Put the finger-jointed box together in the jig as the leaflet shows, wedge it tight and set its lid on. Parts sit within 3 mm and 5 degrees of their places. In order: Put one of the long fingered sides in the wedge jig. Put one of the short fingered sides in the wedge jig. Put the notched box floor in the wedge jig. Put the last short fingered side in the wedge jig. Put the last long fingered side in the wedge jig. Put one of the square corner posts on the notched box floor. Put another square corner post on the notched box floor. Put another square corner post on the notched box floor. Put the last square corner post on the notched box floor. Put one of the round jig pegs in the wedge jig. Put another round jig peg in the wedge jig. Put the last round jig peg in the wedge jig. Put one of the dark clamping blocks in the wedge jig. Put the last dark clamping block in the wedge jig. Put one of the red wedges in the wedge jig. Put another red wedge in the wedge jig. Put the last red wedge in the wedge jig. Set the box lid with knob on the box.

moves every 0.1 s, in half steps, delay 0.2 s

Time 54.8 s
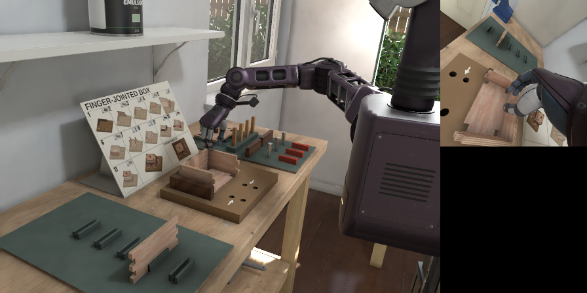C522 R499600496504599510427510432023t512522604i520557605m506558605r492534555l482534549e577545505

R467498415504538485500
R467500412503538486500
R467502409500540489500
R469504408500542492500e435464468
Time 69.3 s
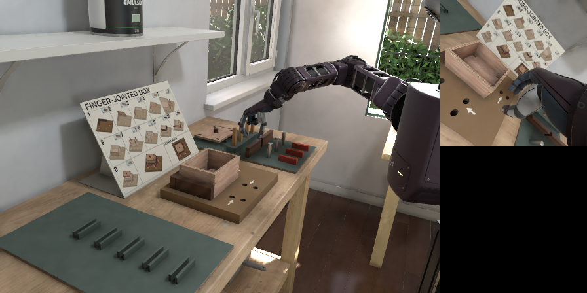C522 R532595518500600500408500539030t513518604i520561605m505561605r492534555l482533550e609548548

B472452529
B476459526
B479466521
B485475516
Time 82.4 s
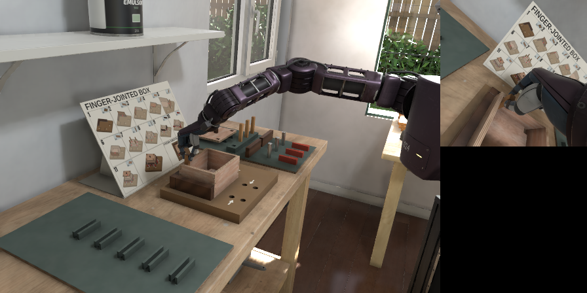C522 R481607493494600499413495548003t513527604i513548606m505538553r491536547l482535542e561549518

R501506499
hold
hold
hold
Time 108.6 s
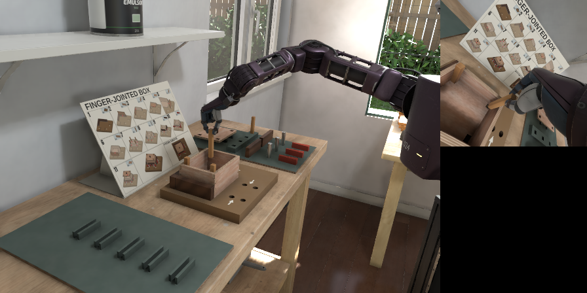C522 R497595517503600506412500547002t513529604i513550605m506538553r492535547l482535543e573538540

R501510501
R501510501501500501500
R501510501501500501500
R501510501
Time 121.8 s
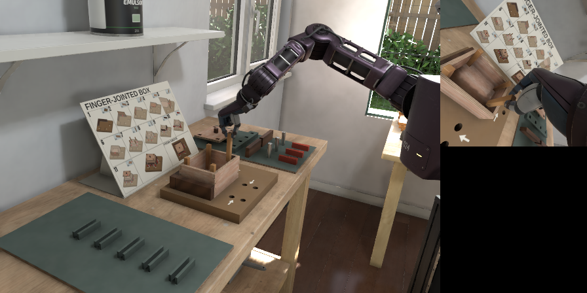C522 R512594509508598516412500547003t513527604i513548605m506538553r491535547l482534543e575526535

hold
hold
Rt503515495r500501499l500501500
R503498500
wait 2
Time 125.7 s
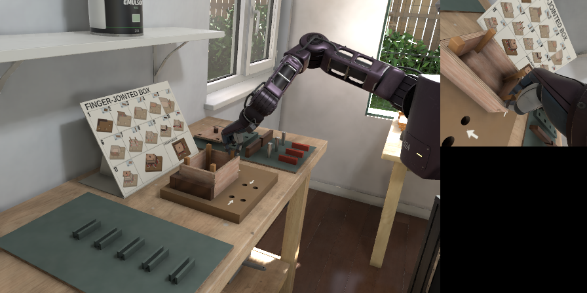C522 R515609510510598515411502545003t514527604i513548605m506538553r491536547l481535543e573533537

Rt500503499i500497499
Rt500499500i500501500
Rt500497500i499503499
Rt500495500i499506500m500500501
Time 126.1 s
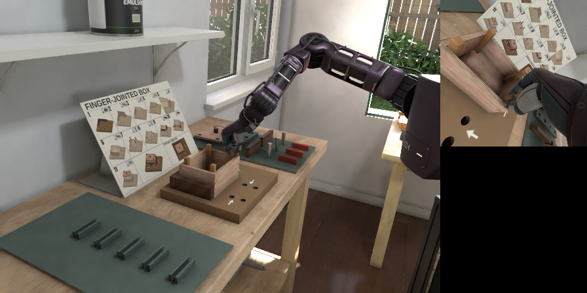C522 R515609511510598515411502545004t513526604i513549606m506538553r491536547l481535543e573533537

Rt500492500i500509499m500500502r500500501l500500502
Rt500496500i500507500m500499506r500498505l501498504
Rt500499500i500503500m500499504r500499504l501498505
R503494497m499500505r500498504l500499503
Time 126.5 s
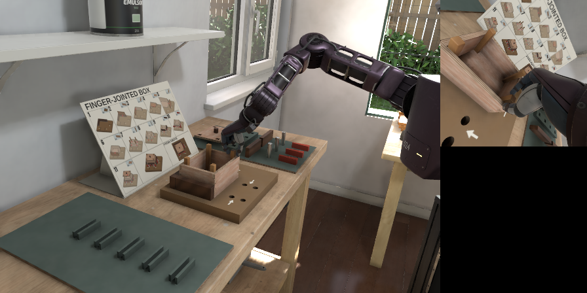C522 R515609511510598515411502545014t513520604i513556605m506537554r491536547l481535544e573533537

R501480499m499500505r500499504l500500502
R503462500r500499504
R507444507500498500500t499500500m500500502r500500503l500500501
R515440519501496499500m500500501l500500501
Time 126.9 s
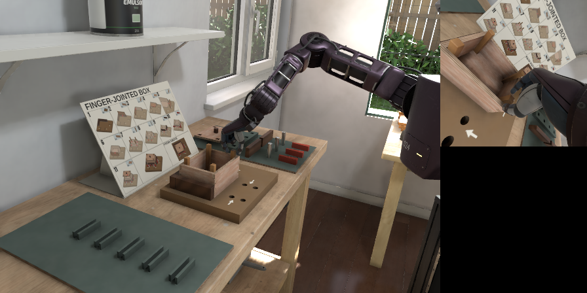C522 R515607511510598515411502545014t513520604i513558605m505536561r491533553l482534548e573532537

R529462541504492499500
R544492563506486500500e556496560
R558514580507482499500e570522580
R562522587507480499500e579546590
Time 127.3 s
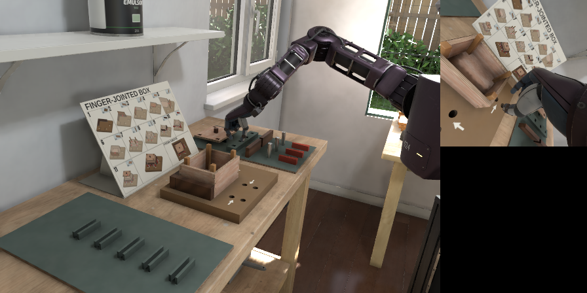C522 R518598516510598517409502542014t512520604i513558605m505536562r491533555l482534549e579528542

R564526589509482497500e589564592
R562528590510482499500e599572585
R562528587510482499500e605582574
R561526589508480500500e616582562
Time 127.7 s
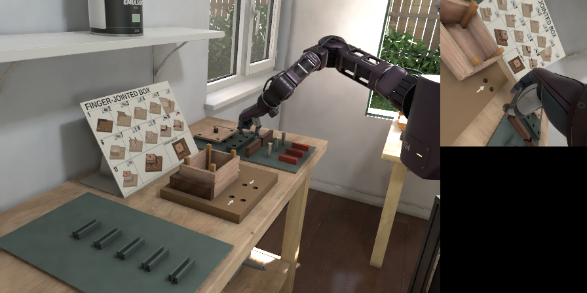C522 R531603536507597524404500528014t512520604i513558605m505536562r491533555l482534549e598539563

R562528590507480499500e620576548
R562528590507480499500e621568533
R561526589509482497500e616556521
R557524584510484499500e606548511
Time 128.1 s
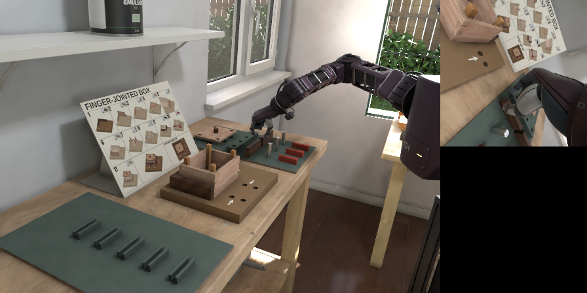C522 R543609554504596529401500515014t512520604i513558605m505536562r491533555l482534549e621553573

R544518566507486499500e581534503
R530512543506490500500e552518499
R514506520e527508499
hold
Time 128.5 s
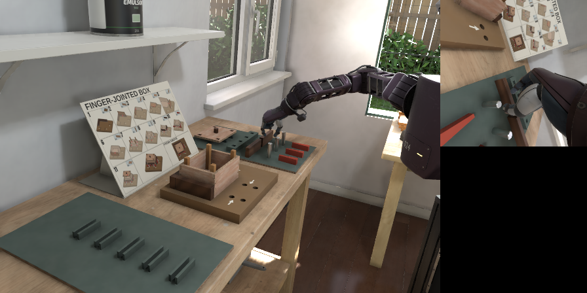C522 R552613567502594534400500506014t512520604i513558605m505536562r491533555l482534549e637560574

hold
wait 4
R499500496
hold
hold
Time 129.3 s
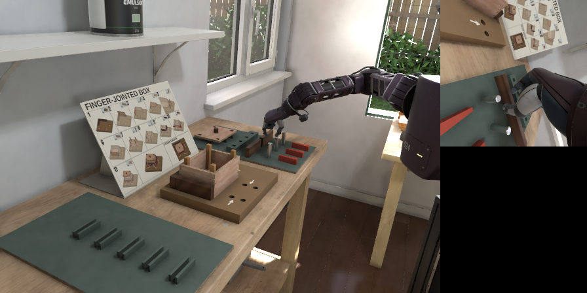C522 R553613568501594534400500505014t512520604i513558605m505536562r491533555l482534549e639561574

hold
R499510499t500497500i500503500
R499522499
R500536497
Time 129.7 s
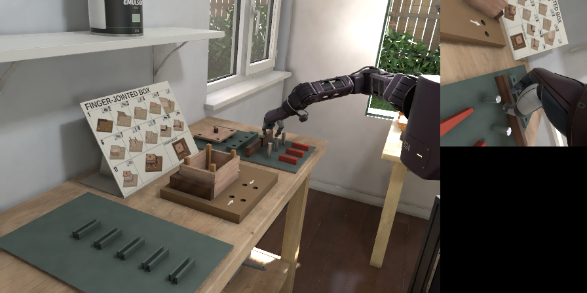C522 R553613568501594534400500505014t512520604i513558605m505536562r491533555l482534549e638561574

R500544497
R500542497
R500532497
R500518497
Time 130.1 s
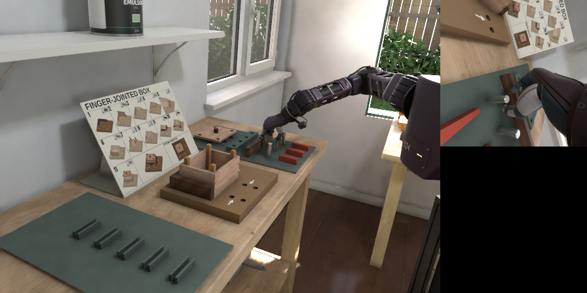C522 R553621568502594535400500505019t512517604i513561605m505536562r491533555l482534549e636560574

hold
hold
hold
Rt501506500i500495500l501499501
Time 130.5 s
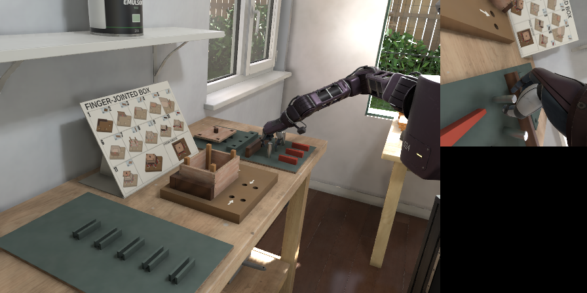C522 R553624568502594534400500505019t512517604i513561605m505536562r491533555l482534549e635560574

hold
Rt500505500i500494500
Rt500504500i500494500
Rt500504500i500494500
Rt500504500i500494500
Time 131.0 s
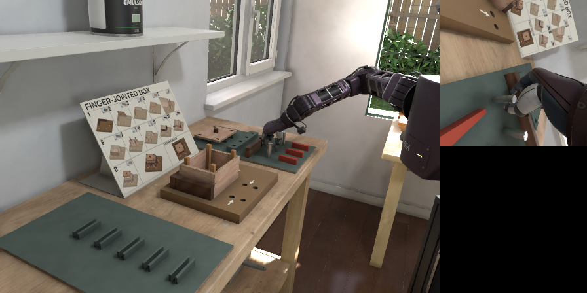C522 R553624568501594534400500505009t513523604i513555606m505536562r492533556l482533550e635560574

Rt500504500i501494500
Rt500502499i501496499
Rt500508498i501491497m500500499r500500499l500500499
R501500499499500499500t501513495i502487494m500500497r500500497l500500498
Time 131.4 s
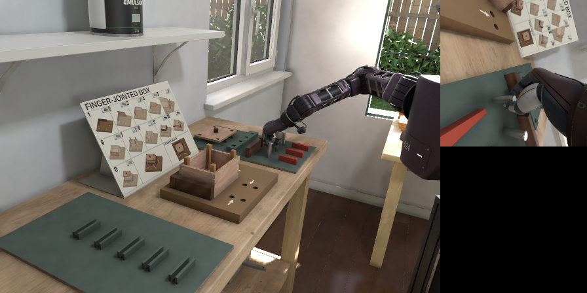C522 R553624568501594534400500505005t513525605i513551606m505536562r492533556l482533550e635560574

R501490499t501516494i502486494l501500498
R499470499500500500500t502517495i502486495m500500497l501500498
R497442494t502516495m500500497r500500498l501500498
R496412487r500500498
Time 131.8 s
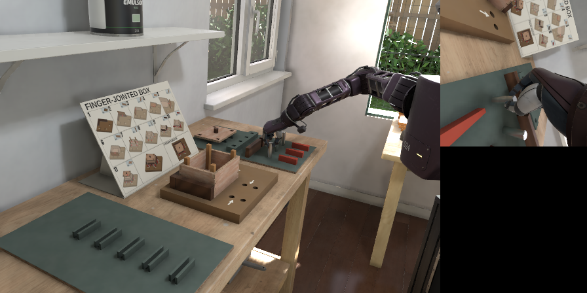C522 R553622568502594534400500505004t512527604i513549605m505537560r492533553l483533548e636560574

R492408463500496500500i503485494m500500497r500500498l500500498
R483428433500492500500
R474456408501488499500m500500497r500500498l500500498
R469478391501488499500
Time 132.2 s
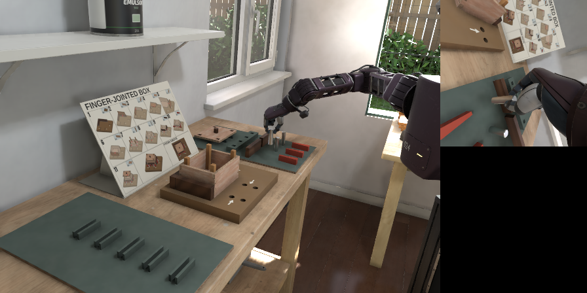C522 R551606562500594534400500503003t512527604i514549606m505537556r492533551l482533546e635559574

R468492381500488500500
R466498379500488500500t503515495m500501498r500501498l500501499
R465498381500486500500
R464496382500486500500
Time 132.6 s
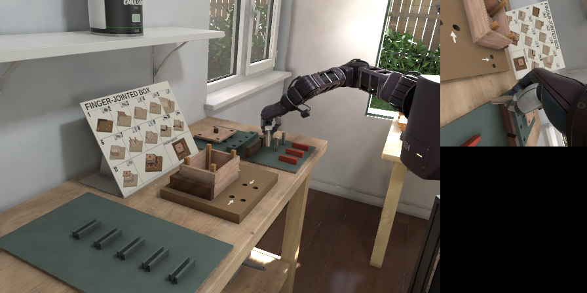C522 R545603540498594534400500495003t512527604i514549606m505537554r492533549l482533544e619553572

R459498383499486499500
R458500385499486499500e393472445
R451500386499486501500e395462432
R449498388499488501500e399452419
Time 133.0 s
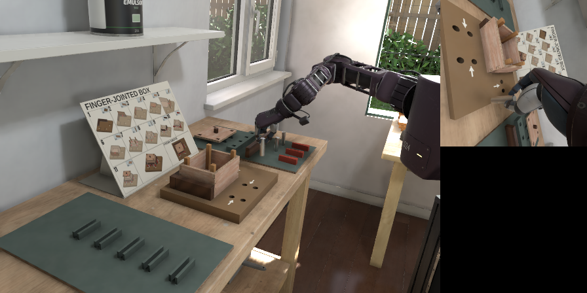C522 R537603518496594534401501485004t513527604i514549605m505538553r492534548l482534544e597549563

R448500389500488500500e406458412
R448500392500488500500e418472413
R448502395499488501500e430490417
R451506400499488501500e439502417
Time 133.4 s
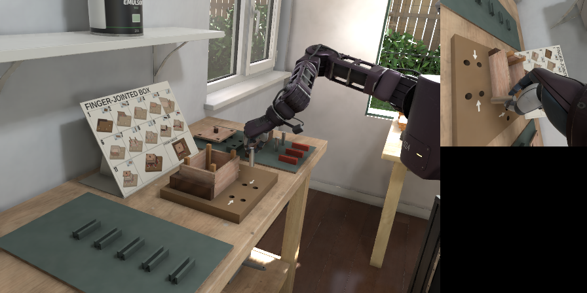C522 R528603499493594534402501478004t513527604i514549605m505538553r492534548l482534544e582542551

R456522417499490501500e452512430
R465544447
R476556473
R485554490500498500500t504515495r500501499l500501499
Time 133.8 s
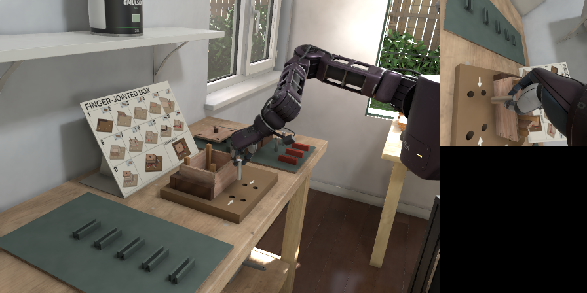C522 R518606481491594533404500472004t513527604i514549605m505538553r492534548l482534544e569541535

R490538496
R496520499
hold
R503498497r499501500
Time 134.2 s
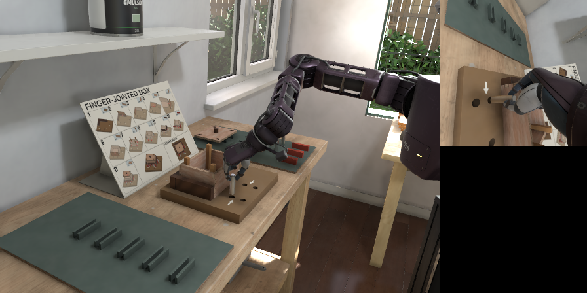C522 R514616479491594533404501471004t515527604i514549605m505538553r492535547l482535543e566547530

hold
Rt501513496i501488496
Rt500509498i500493498
Rt500507498i500494498m500500501
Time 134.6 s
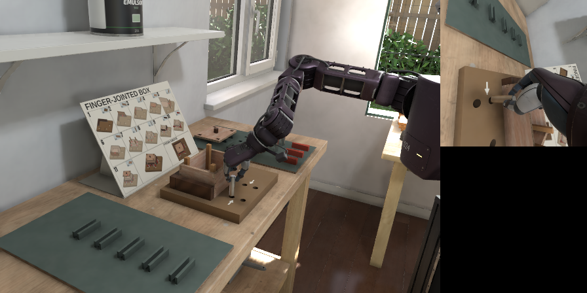C522 R515616479491594533404501471004t515527604i514549605m505538553r491535547l482535543e565548530

R503498500r500500501l500500501
hold
Rm500500501
hold
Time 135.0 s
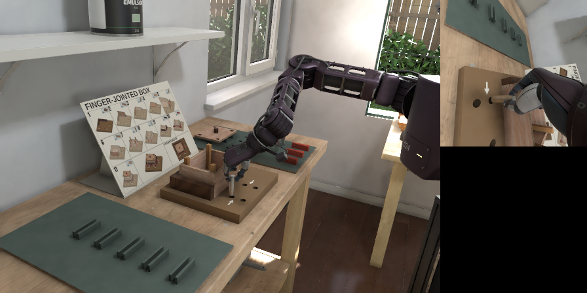C522 R515616479491594533404500471005t515527604i513550606m505538554r491535548l482535543e566548530

hold
R503500497503500500500
R503504497507500499500t499506498
R503510497509500497500
R500512497507500499500
R501512499
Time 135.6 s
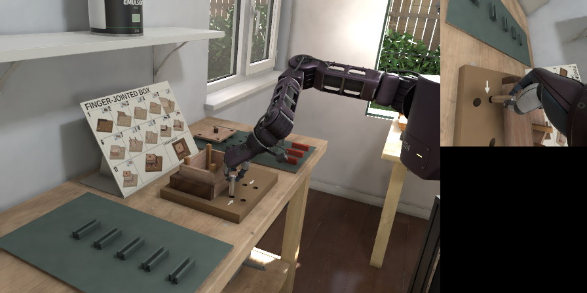C522 R515617479491593536404502471005t515526604i513550606m505538554r491535548l481535544e565548529

R501512499
R504512499
R503512497
R501510499
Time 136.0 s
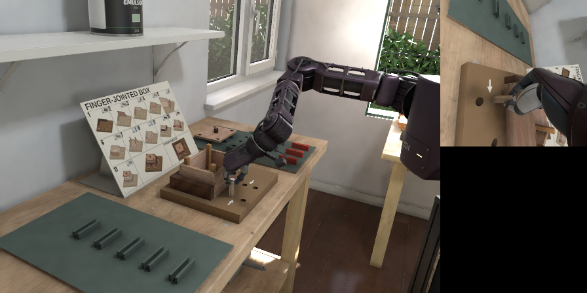C522 R515619480491593537404503471005t514526604i513550606m505538554r491535548l481535544e564550528

R501510499
R501510499
R503510497
R503510497
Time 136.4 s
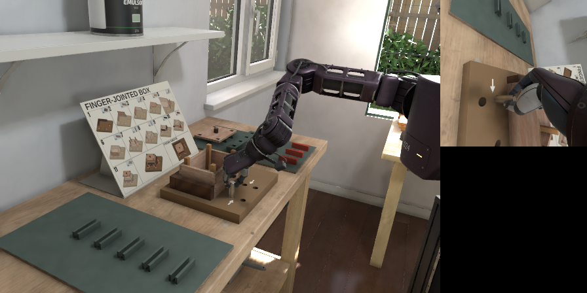C522 R515621480491593537404503471005t514526604i513550606m505538554r491535548l481535544e564551528

R501510499
R501508499t499507499
hold
hold
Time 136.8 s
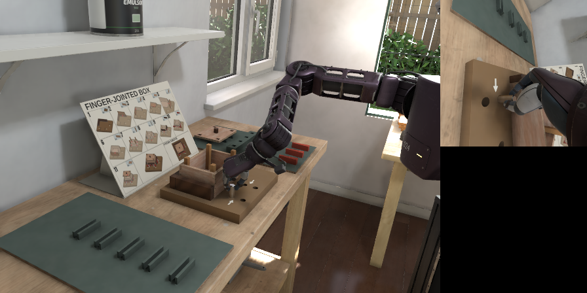C522 R515624480491593537404503471005t514526604i513550606m505538554r491535548l481535544e564553527

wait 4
R501500499
hold
hold
Rt500504499i501496499
Rt500501500i500499500
Rt500498500i500502500
Rt500496500i499504500
Rt500493500i500508500m500500501r500500501l500500501
R501500499t499494500i499507500m500501503r500498503
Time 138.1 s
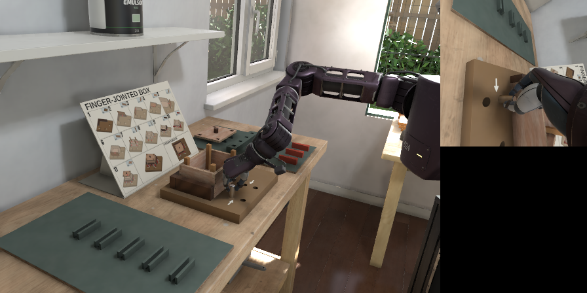C522 R515624479491593537404503471007t514525605i513552606m505538554r491535548l481535544e564553527

Rt499497500m500499505l501498503
Rr501498503l501499503
Rt500501500m500500502r501499503
Ri500499500m500500502r500500502l500500501
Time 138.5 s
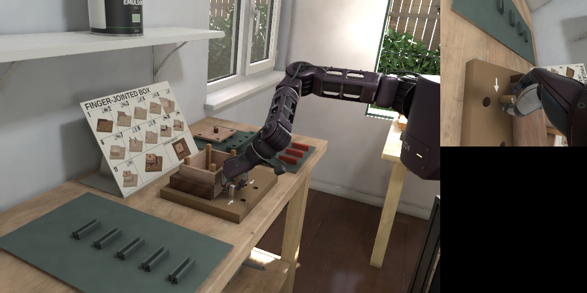C522 R515624480491593537404503471016t513519605i513559606m505537558r491534551l482534546e564553527

R503490497r500500502l500500501
R506474497m500500502l500500501e501480501
R509448497m500500502l500500501e504464504
R511418500r500501502l500499502e513444516
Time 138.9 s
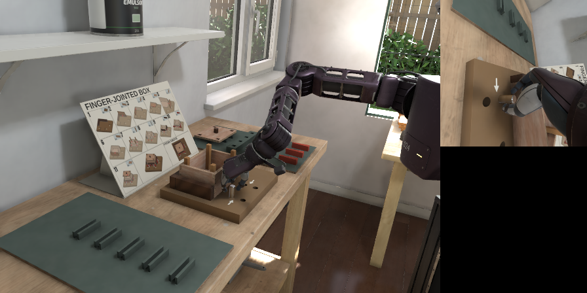C522 R515624480491593537404503471015t513520605i513559606m505537560r492533553l482533548e564553527

R518408516500504500500
R525424546500510500500
R533448574499514501500e544452560
R537470595497516500500e554462570
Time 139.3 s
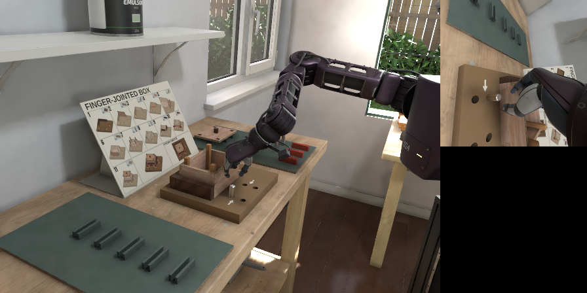C522 R517609481492593537404502472015t513520605i513559606m505537562r492534556l482533550e568542533

R540482604497518500500e563478579
R541488608499520499500e568498582
R541488611500520500500e577506582
R539486609499520501500e584512578
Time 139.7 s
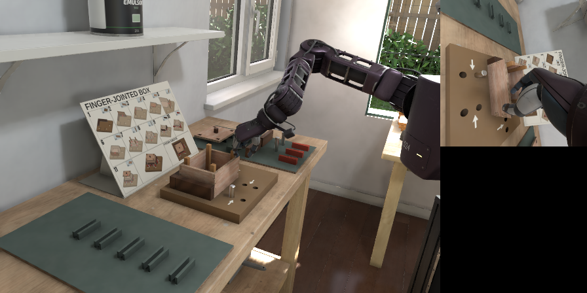C522 R523603497494593536402501481015t513520605i513559606m505537562r492534556l482533550e576537544

R541488611499520501500
R541490608499518501500
R544494608500516500500
R545498607500514500500
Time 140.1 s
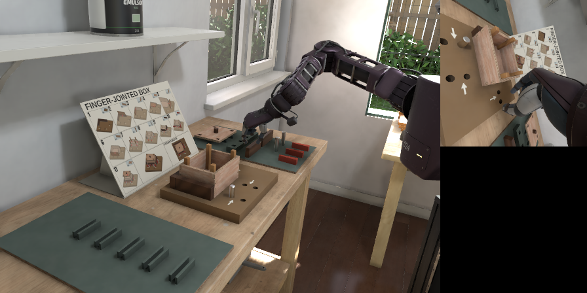C522 R531601519498594535400500494015t513520605i513559606m505537562r492534556l482533550e592539559

R548508607500510500500
R549516605500506500500
R551524601
R552526603
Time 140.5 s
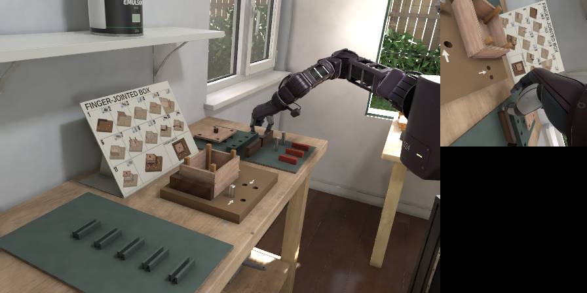C522 R541601543501594534400500504015t513520605i513559606m505537562r492534556l482533550e617550572

R552528603
R552528603e598540500
R552528600e586528494
R552528600e577526490
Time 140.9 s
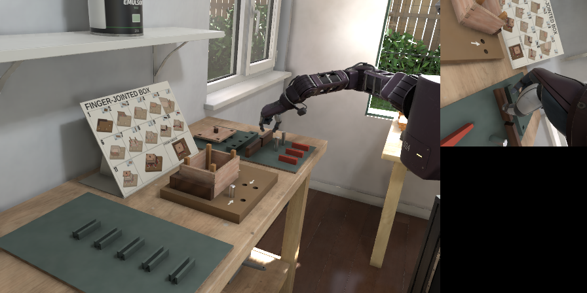C522 R551607563502594534400500504015t513520605i513559606m505537562r492534556l482533550e638561574

R545526590e560522490
R534520567e541516491
R521512541
R508504517
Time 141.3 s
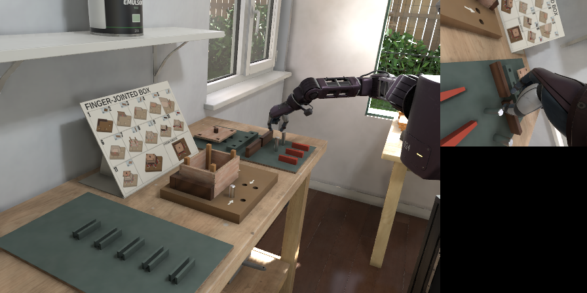C522 R560612580502594534400500505015t513520605i513559606m505537562r492534556l482533550e648564572

hold
hold
hold
hold
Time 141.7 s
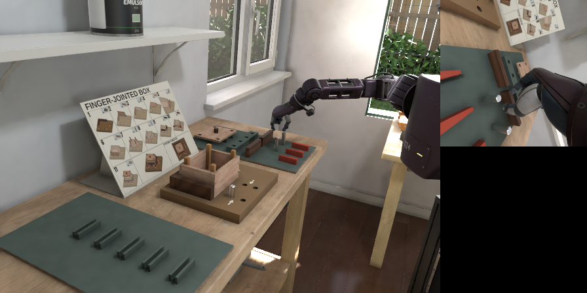C522 R562613586502594534400500505015t513520605i513559606m505537562r492534556l482533550e651565571

hold
R496498496
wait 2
R500500497
hold
